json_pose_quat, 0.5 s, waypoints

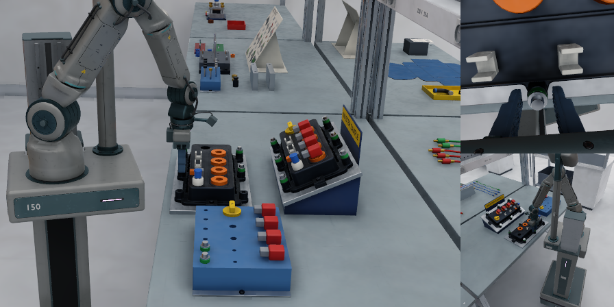R 10 356 55, 0 0 -100, 97 -25 0, 33. Base. Camera 1747 -28 780, -89 27 -36, 28 96 3
{"arm": {"position": [0.010, 0.356, 0.055], "rotation": [0.000, 0.792, 0.610, 0.001], "gripper": 0.033}, "base": [0.000, 0.000, 0.000]}

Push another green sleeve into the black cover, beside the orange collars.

{"arm": {"position": [0.040, 0.352, 0.119], "rotation": [0.000, 0.790, 0.613, -0.003], "gripper": 0.036}}
